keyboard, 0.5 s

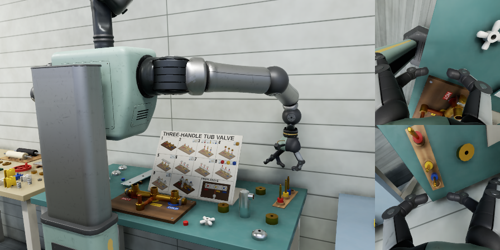R 421 425 1285, -3 100 5, -65 -6 76, 34, tips 0 -27 129, 23 100 131, 0 25 130, -23 103 129. L -441 482 1253, -2 100 -9, 19 9 98, 34, tips 0 27 129, 23 -101 131, 0 -24 131, -23 -101 130. Base. Camera 545, -1 17 99, 100 4 0

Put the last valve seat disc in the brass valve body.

R> s2 x1 L> d31 f2 w39 e5
